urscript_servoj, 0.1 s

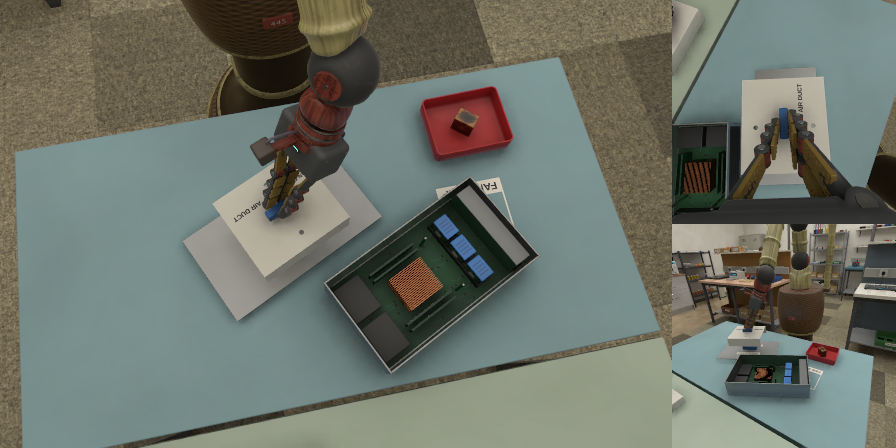R joints -2 11 50 85 -45 34 -70, 601 -84 154, 16 -39 -91, -94 -35 -1, 13. Torso joints 304. Camera 873 -80 914, -27 8 -96, 28 96 1
servoj([-0.0435, 0.1852, 0.8809, 1.4792, -0.7891, 0.5888, -1.2170])
rq_move(230)
set_torso([0.304])

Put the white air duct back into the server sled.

servoj([-0.1076, 0.2281, 0.8184, 1.4366, -0.7136, 0.6664, -1.2458])
rq_move(255)
